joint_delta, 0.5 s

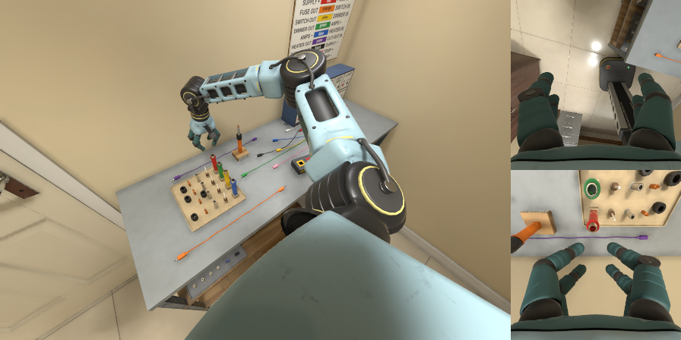R joints 110 50 -124 80 -81 66 130, 582 -350 171, 18 -5 -98, 25 97 0, 30, tips 19 -23 131, 19 23 131, -19 23 131, -19 -23 131. L joints 134 67 -113 118 -67 98 -41, 391 269 327, 0 0 -100, 0 -100 0, 112, tips 19 66 131, 19 -66 131, -19 -66 131, -19 66 131. Torso joints 722. Base. Head -52 50. Camera 102 -61 618, 40 -51 -76, -78 -62 0

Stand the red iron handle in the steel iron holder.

R486501498496494483501499t500500500i500500500m500500500r500500500 B500500500 E501500
